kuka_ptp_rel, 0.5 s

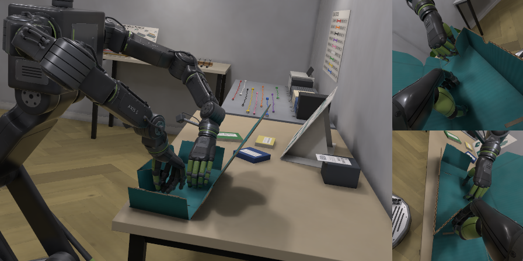R joints 87 42 -123 106 77 -25 7, 414 -108 793, -9 -3 -100, 47 88 -7, 0, tips 15 41 123, 21 51 126, 4 49 125, -12 51 122, -28 84 109. L joints 73 28 -102 78 109 -40 -55, 480 35 777, 2 0 -100, 0 100 0, 55, tips 16 -12 124, 21 -82 125, 4 -82 125, -12 -83 122, -28 -85 110. Torso joints 417. Base. Camera 764 -1268 1293, -22 94 -26, 96 25 11

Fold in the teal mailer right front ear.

R: PTP_REL {A1 -3.35, A2 -4.68, A3 5.05, A4 -5.18, A5 22.58, A6 -8.01, A7 -25.78}
L: PTP_REL {A1 0.10, A2 0.08, A3 -0.03, A4 0.19, A5 -0.06, A6 0.01, A7 0.15}
L: GRIP(53.2)
L: SET_thumb({thumb_x -1.0, thumb_y 1.2, thumb_z -0.6})
L: SET_index({index_x 0.0, index_y -1.2, index_z -0.3})
